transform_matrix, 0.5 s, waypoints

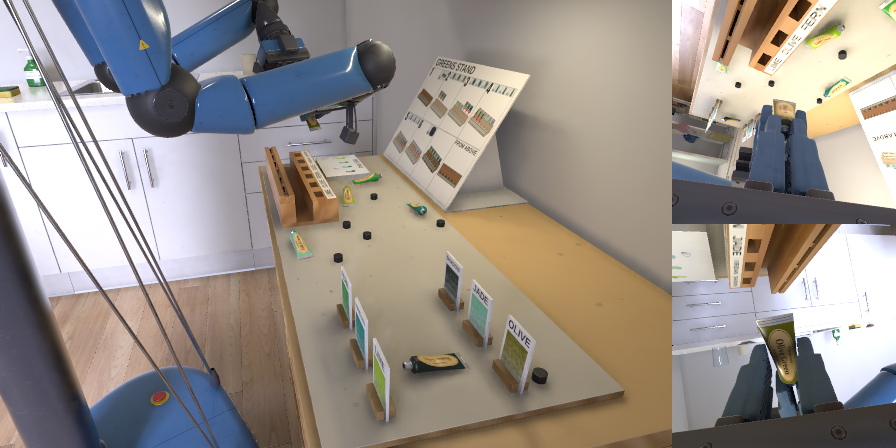R 470 -71 202, 0 89 -45, -100 1 0, 25. L 470 -33 229, 0 -66 -76, 100 0 1, 8. Base. Camera -3 -861 387, 50 75 -43, 83 -56 -3
right matrix: -0.007 -1.000 0.004 0.470 -0.455 0.007 0.891 -0.071 -0.891 0.005 -0.455 0.202; gripper: 0.025
left matrix: 0.007 1.000 0.001 0.470 0.756 -0.005 -0.655 -0.033 -0.655 0.006 -0.756 0.229; gripper: 0.008
base: 0.000 0.000 0.000

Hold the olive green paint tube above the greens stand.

right matrix: -0.023 -1.000 0.006 0.470 -0.455 0.015 0.890 -0.071 -0.890 0.018 -0.456 0.202; gripper: 0.035
left matrix: -0.008 1.000 0.000 0.470 0.759 0.006 -0.651 -0.033 -0.651 -0.006 -0.759 0.229; gripper: 0.000
